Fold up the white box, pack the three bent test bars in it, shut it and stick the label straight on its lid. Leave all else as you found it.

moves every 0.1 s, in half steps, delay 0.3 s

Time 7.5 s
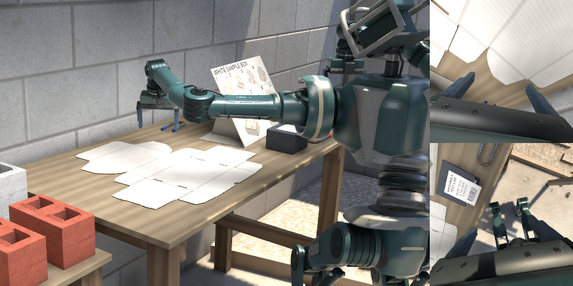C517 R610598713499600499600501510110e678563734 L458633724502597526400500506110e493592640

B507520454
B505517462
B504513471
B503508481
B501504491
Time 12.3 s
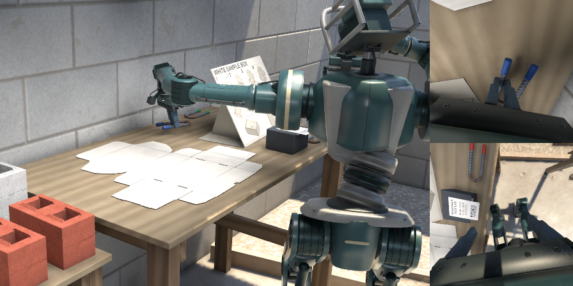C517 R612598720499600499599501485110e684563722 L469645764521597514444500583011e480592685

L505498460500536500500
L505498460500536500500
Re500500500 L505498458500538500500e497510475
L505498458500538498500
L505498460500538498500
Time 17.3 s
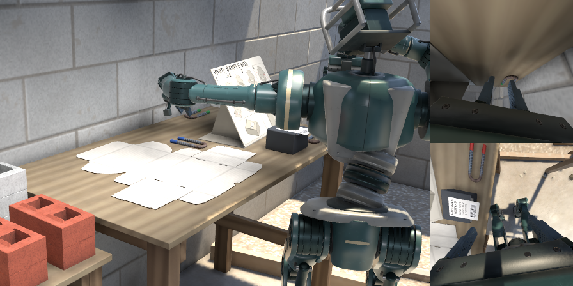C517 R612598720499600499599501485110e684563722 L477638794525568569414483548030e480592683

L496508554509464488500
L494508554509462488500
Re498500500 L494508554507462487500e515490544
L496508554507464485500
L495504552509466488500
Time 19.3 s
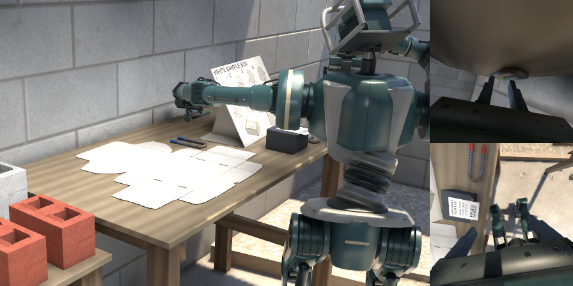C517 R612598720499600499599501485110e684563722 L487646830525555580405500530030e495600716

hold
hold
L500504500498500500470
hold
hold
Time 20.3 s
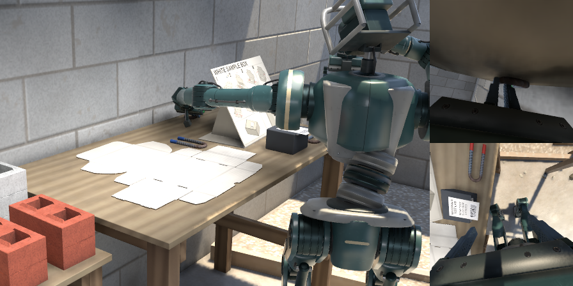C517 R612598720499600499599501485110e684563722 L486650830525554580405500530011e496603717

L504490493
L504476482
L493464458500492500500
L482466433502486500500
L477474417502484500500
L479482416500484500500
L481488416500484500500
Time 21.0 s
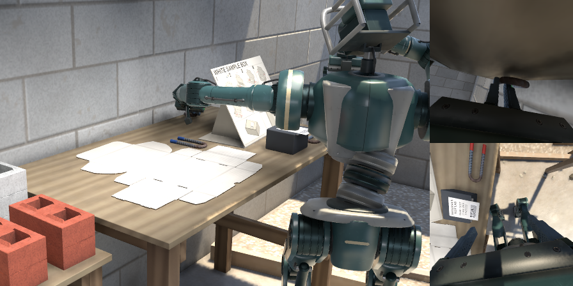C517 R612598721499600499599501485110e684563722 L486646824522555580403500526011e491599711

L481492416500484500500
L481496416500486500500
L481496416500484500500
L481496416502484498500
L479496416502484498500
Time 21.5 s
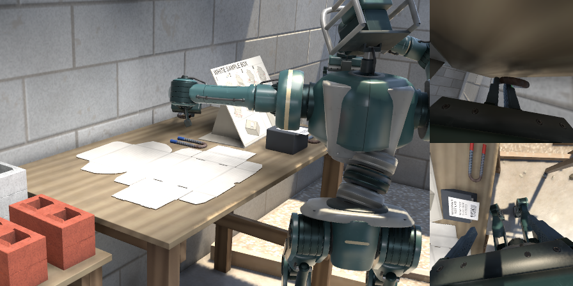C517 R612598720499600499599501485110e684563722 L480642802509555583401500511011e480593686

L479498416500484500500e500490416
L479498416500484500500
L479500416500484500500
L480502420500484500500
L490500451
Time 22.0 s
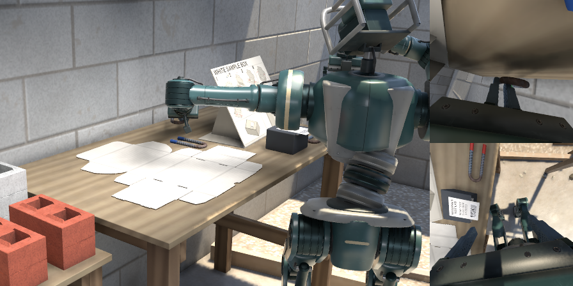C517 R612598720499600499599501485110e684563722 L475642780497555584400500497011e479590664

hold
L500498500
hold
hold
hold
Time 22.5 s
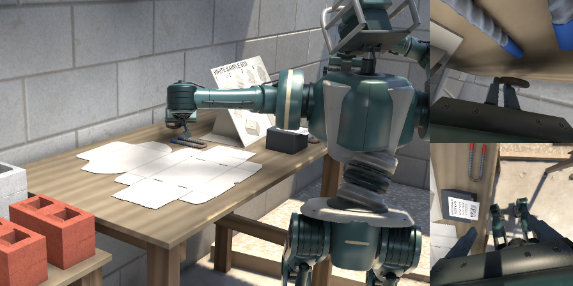C517 R612598720499600499599501485110e684563722 L472642767491555583401501488011e481589649

hold
B499500503
B496502511
B492504524
B488507537
B485509548
B481510558
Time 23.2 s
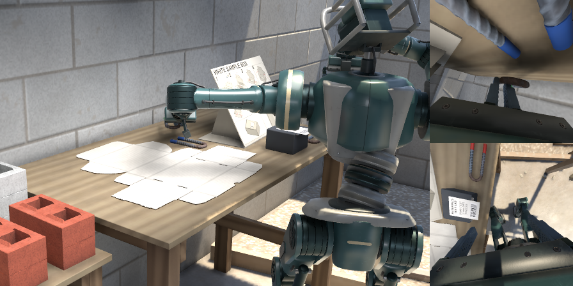C517 R611598720499600499599501486110e683563722 L471642765490555583401500487011e481589647

B478511567
B476512573
B475513577
B474513580
B473513580
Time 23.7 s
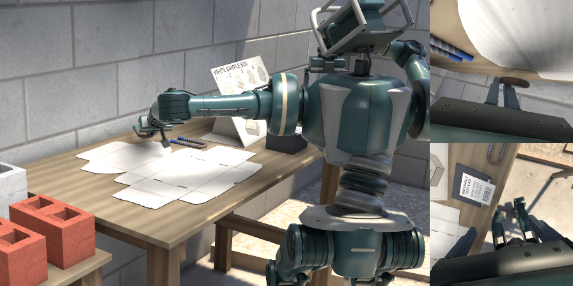C517 R592598711499600499600501504110e663563726 L446642730475555580405501469011e477589616

B474513578
B476513574
B478512568
B480510560
L500498500 B484508550
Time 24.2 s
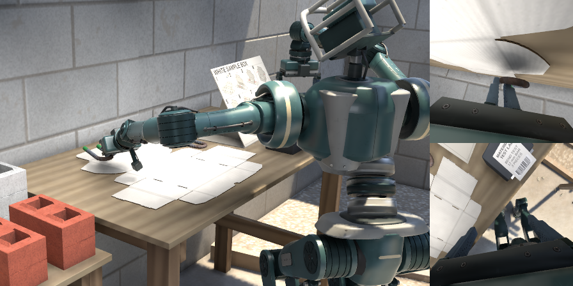C517 R567598690500600499595501532110e630563724 L422642667453555570417501444011e484589566

B488507539
B492505526
B495503514
hold
hold
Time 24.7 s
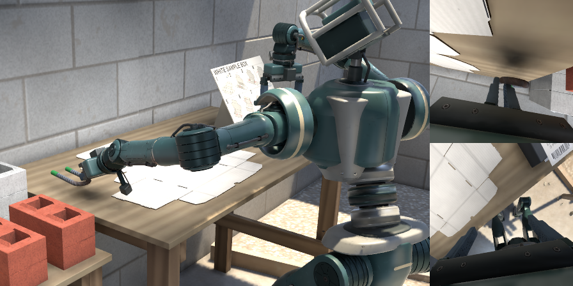C517 R554598671500600499586501551110e608563718 L416642619440555559430501428011e497589533

hold
hold
L502500500500498500500
L503508503500486500500
L503516507500472500500
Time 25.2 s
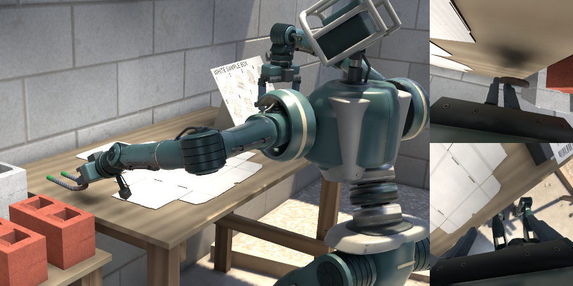C517 R552598669500600499585501553110e606563717 L416642613439555557432501427011e499589530

L500516510500466502500
L500516510500468502500
L499520506500478502500
L500524502
L500522500
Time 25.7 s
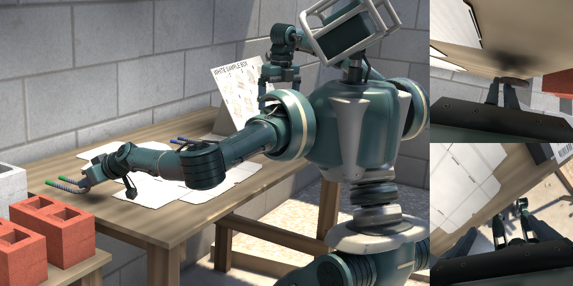C517 R552598669500600499585501553110e606563717 L416645614430555546445500417011e499599530

L500518500500502500519
hold
L500506498500500500500
hold
hold
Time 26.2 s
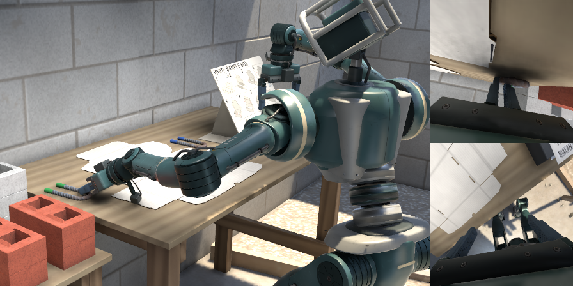C517 R552598669500600499585501553110e606563717 L416650615426554540453500412014e497602532

hold
R503508503500506500460e511496504 L504486493
R509514508500512500460e517492506 L510466492498500498540
R512518511500516500460e521496509 L525456505492514500540
R512518509500516500460 L541462519484526501540
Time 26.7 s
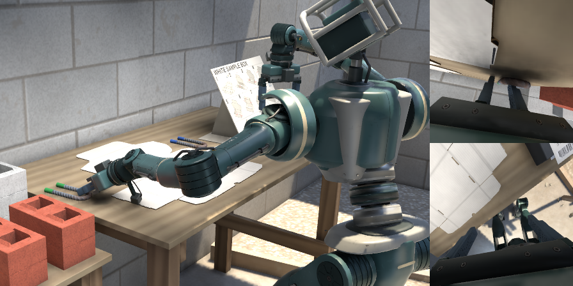C517 R552598669500600499585501553110e606563717 L416650615426554540452500412030e497603532

R512518509500516500460 L545470526479532502540
R512518509500516500460 L547472529479534502540
R512518511500516500460 L547476531481534502540
R512518509500516500460 L547480537482532500539
R512518509500516500460 L546488541480532500500
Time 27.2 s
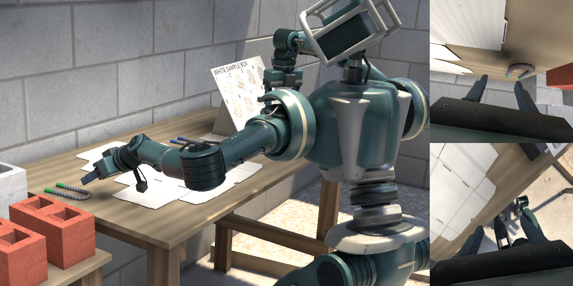C517 R555603671500600499591501542074e610563719 L423641618432558545440492420062e499597529

R510518508500516500460 L546494545479534502500
R510518508500516500463 L544498544479534502500
R512518509500516500500 L543500546481534502500
R512518511500516500500 L543502546482532500500e470502524
R510518510500516500500 L541502546480532500500
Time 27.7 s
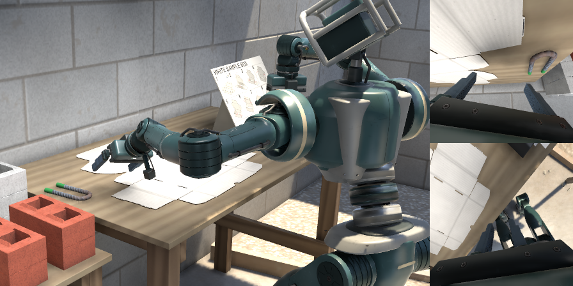C517 R558607673499600499596501528029e614564721 L436637627446566552420479444107e497591531

R510518508500516500500 L541500546479534502500
R512518509500516500500 L543500546479534502500
R512518509500516500500 L543500546482532500500
R512518511500516500500 L541500546482532500500
R512518509500516500500 L541500546481534502500
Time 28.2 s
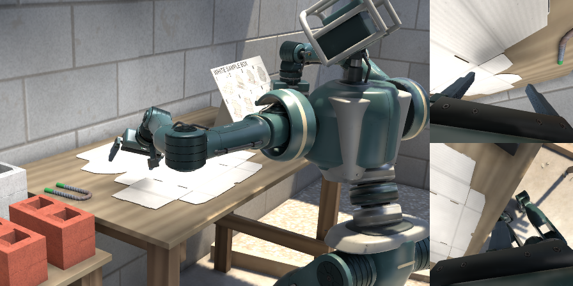C517 R561612676499600499599501513000e618566723 L446637639462576553408471475110e489590538

R512518509500516500500 L541502546479534502500
R510518508500516500500 L541502546479532502500
R510518508500516500500 L543500546480532500500
R512518509500516500500 L543500546482532500500
R512518511500516500500 L541500546481532502500
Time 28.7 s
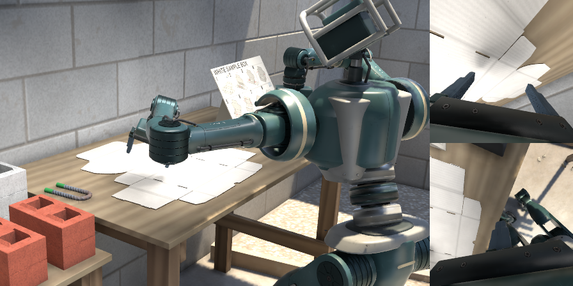C517 R564617678499600499600501499000e622568725 L458637651476584548406468509110e479591550

R510518510500516500500 L541500546481534502500
R510518508500516500500 L541500546479534502500
R512518509500516500500 L543500546480532500500
R512518509500514500500 L543500546482532500500e482492584
R512518509500516500500 L543500548481532502500
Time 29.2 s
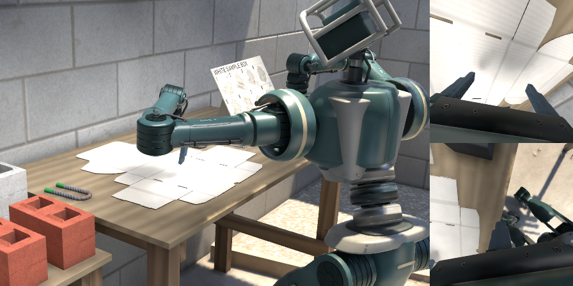C517 R567622680499600499599501484000e625570727 L469637663488592537413472542110e470592568

R512520509500516498500 L541502546481534502500
R512520511500516500500 L541502546481534502500
R510518508500516500500 L543502546480532500500
R512516509500516500500 L543500546479532502500
R510518508500516500500 L541500546481532502500e515486589
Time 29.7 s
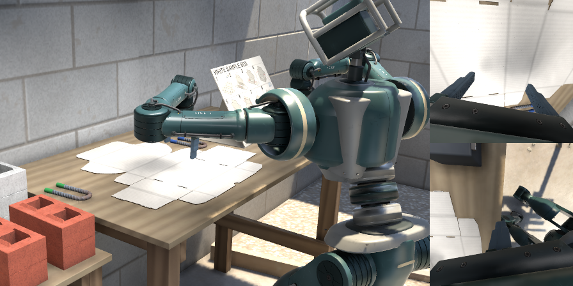C517 R570627683500600500595500470000e629572728 L480637676496597522430481569110e466591590

R510518508500516500500e516504501 L541500546481532502500
R510516508500514500500 L540500543482530500500
R507508506502508500500 L527500528490520500500
hold
R500500500
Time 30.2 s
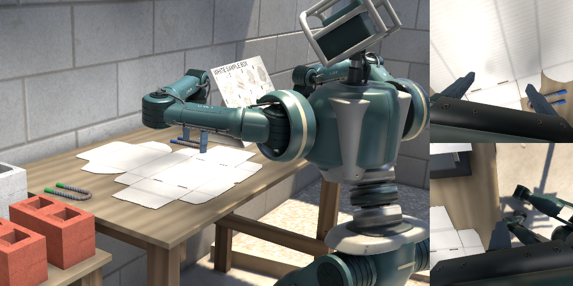C517 R573632685500600500590500457000e633574729 L490637688499600505454496589110e469589613

L498500500500500500500
hold
hold
L500498500
R500492500e500494500 L500492500e500494500
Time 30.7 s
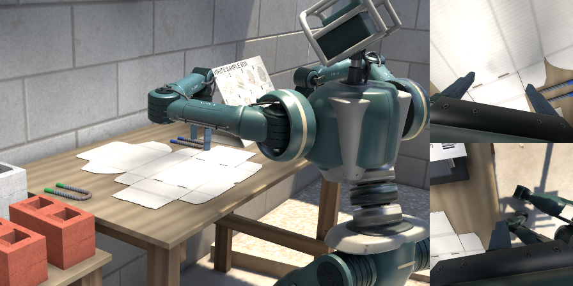C517 R574633686500600500588500453000e634574729 L494637691500600500462500593110e471588620

R500480500e500480500 L500478500e500480500
R500464500e500466500 L500464500e500466500
R500452500e500456500 L500452500e500456500
R500446500e500450500 L500446500e500452500
R500448500e500450500 L500448500e500452500
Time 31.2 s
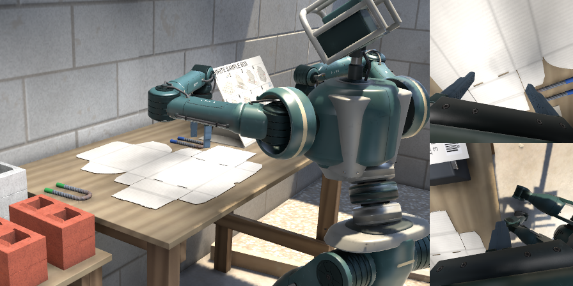C517 R574630686500600500588500453000e634572729 L494634691500600500463500593110e471587620

R500452500e500452500 L500452500e500452500
R500452500e500454500 L500454500e500452500
R500456500e500456500 L500456500e500454500
R500458500e500456500 L500458500e500456500
R500458500e500456500 L500458500e500458500
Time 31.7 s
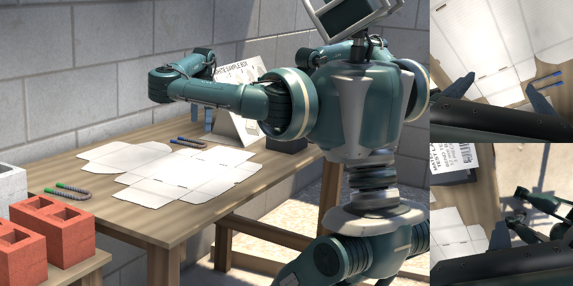C517 R574616686500600500588500453000e634560729 L494621691500600500462500593110e471574620

R500458500e500456500 L500458500e500458500
R500460500e500458500 L500460500e500458500
R500468500e498464502 L500470500e500462498
R500482500e498478502 L500484500e498476498
Re498490500
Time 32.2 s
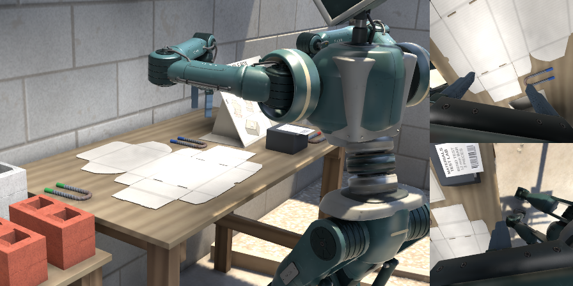C517 R574605686500600500588500453000e634548729 L494610691500600500462500593110e471563620

L500500500
R500500500
hold
hold
B500502504
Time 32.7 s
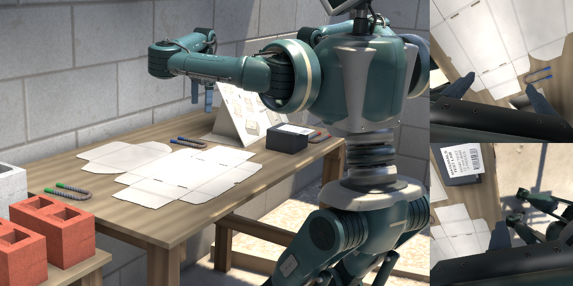C517 R574602686500600500589500453000e634543729 L494607691500600500462500593110e471558620

B498506516
B496512531
B493518547
B492522559
B490526568
B489527572
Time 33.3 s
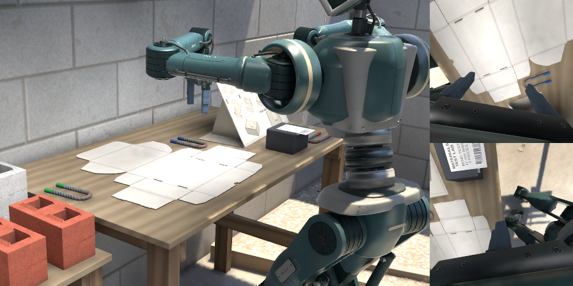C517 R570602683500600500590501457000e628543729 L489606685500600500459500591110e469557613

B489528574
B490526570
B491524564
B492520553
B494515540
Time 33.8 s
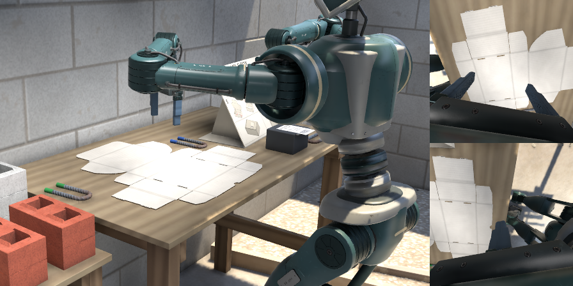C517 R546602662500600500598500480000e591543720 L467606645500600500438500578110e465557570

B497509524
hold
hold
hold
hold
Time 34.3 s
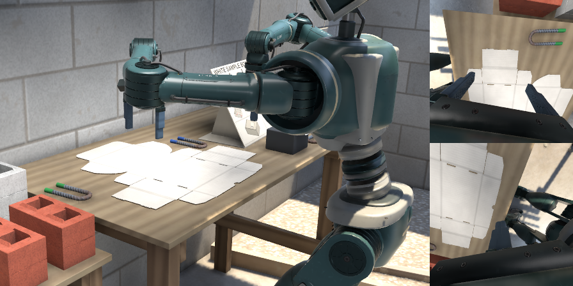C517 R532602643500600501600500498000e567543709 L458606613500600500425500566110e469558539

hold
R497510497500504500500 L509512523501516496500
R495522493500508500500 L521522545501530494500
R493528492500508500500 L527530557502538492500
R491526492500508500500 L525528555502538492500
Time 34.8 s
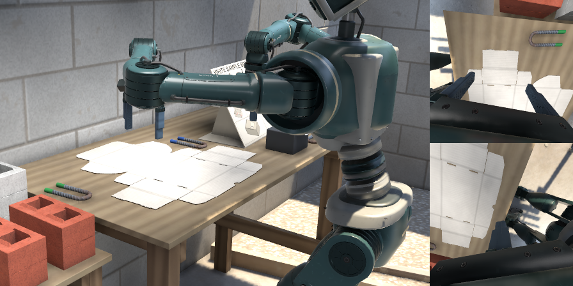C517 R532602644500600500600500498000e567543709 L458606613500600500425500566110e469557539

R492524490500508500500 L525528555502538492500
R494526490500510500500 L525528555502538492500
R494526490500510500500 L523528556502538492500
R493526492500508500500 L525528556502538492500
R493524492500508500500 L525528555502538492500
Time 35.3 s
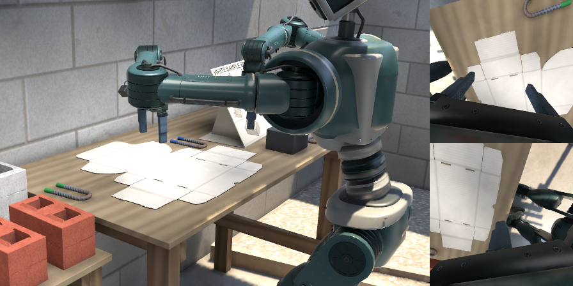C517 R530608642500600500600500491000e563546708 L464613626507600500449503586110e468561551

R491524492500508502500 L525528555501538494500
R492524490500508502500 L523528554501538494500
R494526490500510500500 L523528554502538492500
R494526490500510500500 L523530554502536492500
R493526492500508500500 L524534552502536492500
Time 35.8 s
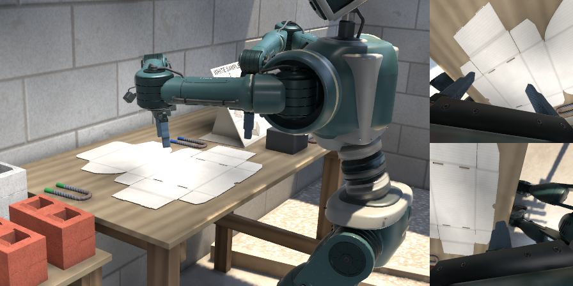C517 R529615639500600500598500482000e560550706 L470621640513599497482505598110e471566567

R493526492498508500500 L521540545502538492500
R493526492498510500500 L517548536502538492500
R495526493500508500500 L511558525504538493500
R495526493500508500500 L505564513504538493500
R495526495500508502500 L503566505501538494500
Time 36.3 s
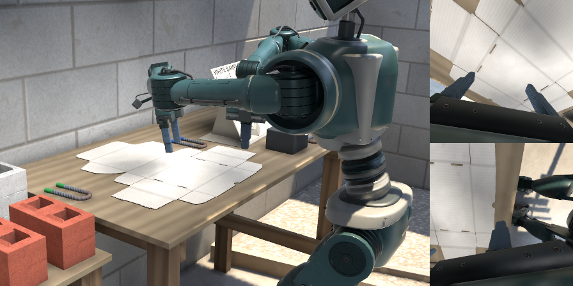C517 R527622637500600500597500475000e556554704 L476629654519598493516504599110e478570584

R495526495500510502500 L502564502501536494500
R497528495500510500500 L500554502501522496500
R497528497500508500500e493508494 L498542500500508498500
R497528497500508500500 L500536500
R498526498500508500500 L500532500
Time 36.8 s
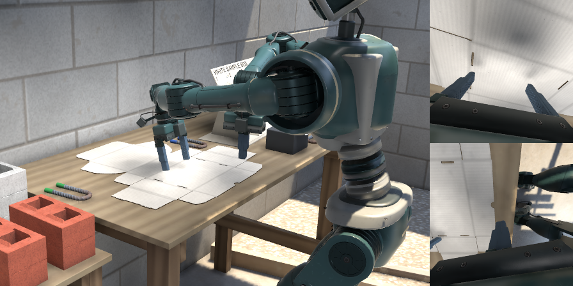C517 R526629635500600500594500467000e554558702 L477645657522597487548501588110e486578594

R498528498500510500500 L500530500
R498530502500510500500 L498530498
R497530503498508500500 L491530486
R498528502498508500500 L482530471
R496528501500508500500 L474530458
